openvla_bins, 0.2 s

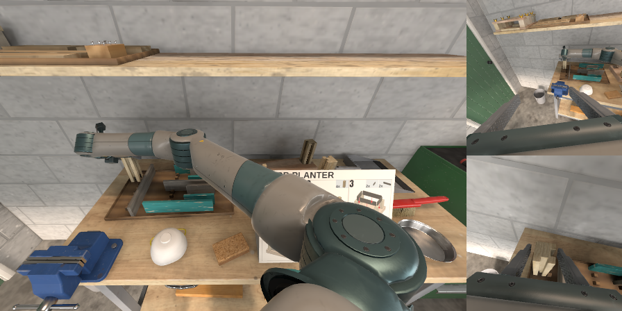R -481 8 820, -7 16 98, 100 -5 8, 68. L -424 163 -70, -35 1 94, 92 -21 34, 128. Base. Head -49 35. Camera 1491, 0 -82 -57

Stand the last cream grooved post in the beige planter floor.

128 128 128 128 128 128 55 128 128 128 128 128 128 255 128 128 128 128 128
